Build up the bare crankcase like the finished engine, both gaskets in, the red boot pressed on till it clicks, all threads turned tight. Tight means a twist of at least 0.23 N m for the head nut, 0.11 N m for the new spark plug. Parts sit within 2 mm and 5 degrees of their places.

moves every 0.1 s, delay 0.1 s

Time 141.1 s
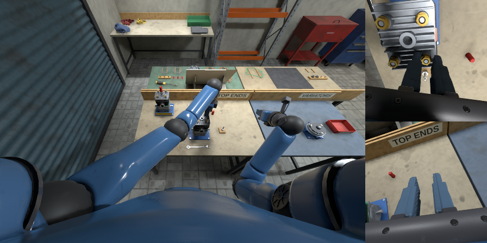C556 R609635356513562578599500484024e567652262 L540663374500600500516500599019e493606309 E500556

L500500499500443500500
L499500500500443500500
L499499500500443499500
L500499500500443499500
L500500500500443500500
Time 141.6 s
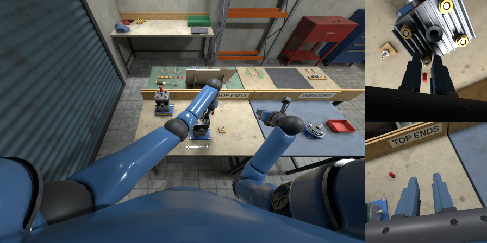C556 R609635356513562578599500484024e566652262 L540663374500600500420500560019e492606309 E500556

L500500500500443500500
L500500499500443500500
L500500499500443500500
L500499500500443500500
L500499500500443500500
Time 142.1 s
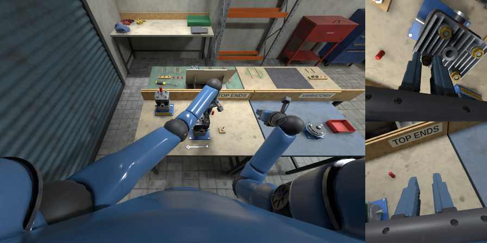C556 R609635356513562578599500484024e566652262 L540664374500600500410500457019e493606309 E500556

L500500500500443500500
L500500500500443500500
L500499500500443500500
L500499500500446500500
L500500499501467500500
